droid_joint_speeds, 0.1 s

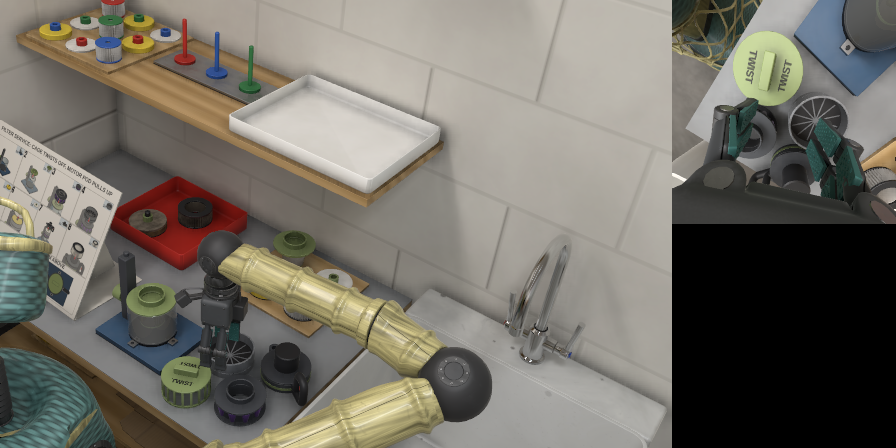R joints 122 53 81 134 -64 -89 -19, 481 -148 98, 0 -1 -100, 99 15 -1, 74. Torso joints 398. Base. Camera -576 -673 1261, 78 23 -58, 35 -93 10

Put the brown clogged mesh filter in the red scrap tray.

[0.02, -0.49, 0.02, -0.37, 0.10, 0.07, 0.09, 0.34, -0.008, 0.000, 0.000, 0.00]
